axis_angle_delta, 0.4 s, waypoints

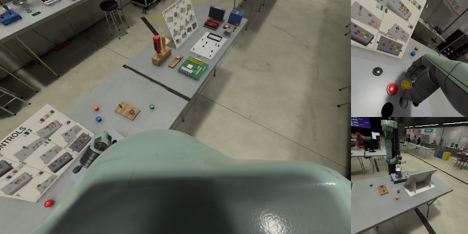R 388 291 879, 0 0 -100, 97 23 0, 39, tips 20 25 148, 31 83 150, 8 83 150, -13 52 69. Base. Camera 91 -19 1616, 44 -14 -89, -30 -95 0

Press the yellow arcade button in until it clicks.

position: 1.6 0.2 1.9; rotation: 0.22 -0.98 -0.01 4.0; gripper: 5.2; thumb: 0.0 -0.4 0.0; index: 0.0 0.8 0.0; middle: 0.0 0.9 0.0; ring: 0.0 -0.2 0.9
base: 0.0 0.0 0.0
